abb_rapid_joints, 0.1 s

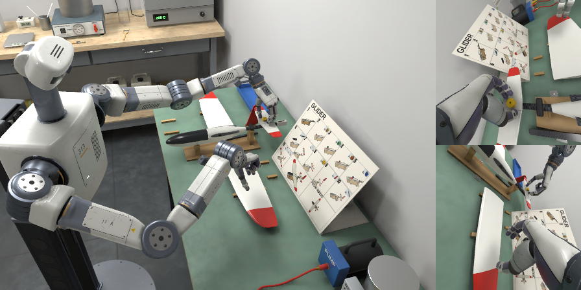R joints 66 4 -60 77 55 -68 -27, 616 122 118, 34 -6 -94, 15 99 -1, 64, tips 15 7 125, 23 86 125, 6 86 125, -10 40 66, -21 39 60. L joints 66 41 -17 40 65 -86 -58, 674 492 132, 1 0 -100, -77 63 -1, 31, tips 16 -23 124, 24 -70 125, 6 -70 125, -10 -41 62, -22 -40 56. Torso joints 705. Base. Camera 600 -806 1000, -8 78 -62, 100 9 -1
T_ROB_R: MoveAbsJ [65.8,4.0,-60.4,76.6,55.5,-67.9,-27.4], vmax, fine, tool0;
T_ROB_R: g_MoveTo 63.7;
T_ROB_R: Set_thumb [15.1,7.3,124.5];
T_ROB_R: Set_index [23.5,86.1,125.4];
T_ROB_R: Set_middle [6.1,85.8,125.0];
T_ROB_R: Set_ring [-9.7,40.0,65.7];
T_ROB_R: Set_little [-21.4,39.0,59.8];
T_ROB_L: MoveAbsJ [65.9,40.9,-17.1,40.0,65.2,-86.2,-57.9], vmax, fine, tool0;
T_ROB_L: g_MoveTo 31.4;
T_ROB_L: Set_thumb [16.3,-23.3,123.9];
T_ROB_L: Set_index [24.0,-69.7,124.9];
T_ROB_L: Set_middle [5.9,-69.7,125.0];
T_ROB_L: Set_ring [-9.6,-41.1,62.3];
T_ROB_L: Set_little [-21.9,-40.2,56.3];
Set_torso [704.7];
Set_base [0.0,0.0,0.0];

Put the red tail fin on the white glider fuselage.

T_ROB_R: Set_thumb [15.2,7.1,124.5];
T_ROB_R: Set_index [23.4,86.0,125.3];
T_ROB_R: Set_ring [-9.8,39.6,65.5];
T_ROB_R: Set_little [-21.0,39.0,59.0];
T_ROB_L: g_MoveTo 30.5;
T_ROB_L: Set_thumb [15.9,-23.6,124.0];
T_ROB_L: Set_index [23.9,-69.6,124.9];
T_ROB_L: Set_middle [5.8,-69.7,124.6];
T_ROB_L: Set_ring [-9.5,-40.7,65.7];
T_ROB_L: Set_little [-21.8,-40.2,58.7];
Set_base [-0.1,0.0,0.0];
